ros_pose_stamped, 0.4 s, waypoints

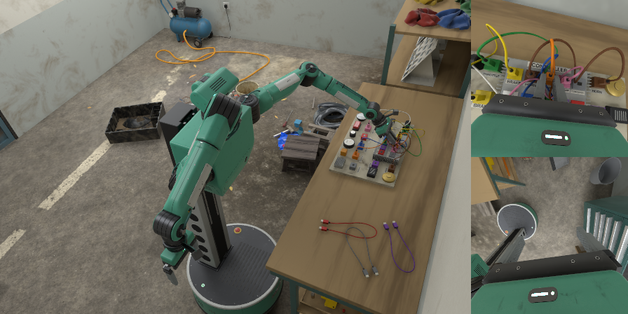R 261 -537 420, 0 0 -100, 0 -100 0, 110. L 677 659 87, 64 1 -77, 1 -100 0, 15. Base. Camera 822 -963 1471, -42 60 -68, 87 48 -12
right_pose: {position: {x: 0.2612, y: -0.5366, z: 0.4203}, orientation: {x: 1.000, y: 0.000, z: -0.001, w: 0.000}}
right_gripper: {position: 0.1100}
left_pose: {position: {x: 0.6770, y: 0.6585, z: 0.0873}, orientation: {x: -0.940, y: -0.003, z: -0.342, w: 0.002}}
left_gripper: {position: 0.0152}
base: {forward: 0.0000, left: 0.0000, turn_left: 0.000}

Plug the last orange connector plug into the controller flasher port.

right_pose: {position: {x: 0.2617, y: -0.5364, z: 0.4202}, orientation: {x: 1.000, y: 0.000, z: -0.001, w: 0.000}}
left_pose: {position: {x: 0.6785, y: 0.6591, z: 0.1011}, orientation: {x: -0.939, y: -0.002, z: -0.343, w: 0.002}}
left_gripper: {position: 0.0002}
base: {forward: 0.0001, left: 0.0000, turn_left: -0.001}
